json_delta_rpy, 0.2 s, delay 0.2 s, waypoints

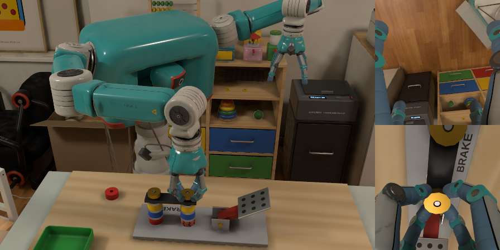R 608 -206 106, 0 0 -100, -25 97 0, 22, tips 0 -18 122, 17 0 123, 0 17 123, -18 0 122. L 352 322 182, 0 0 -100, 0 -100 0, 126, tips 0 73 123, 73 0 123, 0 -73 123, -73 0 123. Camera 1215 -562 684, -75 44 -50, 52 86 -2

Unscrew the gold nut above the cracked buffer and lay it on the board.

{"right": {"position": {"x": 0.4, "y": -0.7, "z": -0.2}, "rotation": {"roll": 0.0, "pitch": 0.0, "yaw": 27.5}, "grip": 0.06, "thumb": {"thumb_x": 0.0, "thumb_y": 14.6, "thumb_z": -7.7}, "index": {"index_x": -22.8, "index_y": 0.0, "index_z": -12.9}, "middle": {"middle_x": 0.0, "middle_y": -22.0, "middle_z": -12.0}, "ring": {"ring_x": 19.9, "ring_y": 0.0, "ring_z": -10.9}}, "left": {"position": {"x": 0.8, "y": -0.1, "z": 0.3}, "rotation": {"roll": 0.0, "pitch": 0.0, "yaw": -0.2}}}
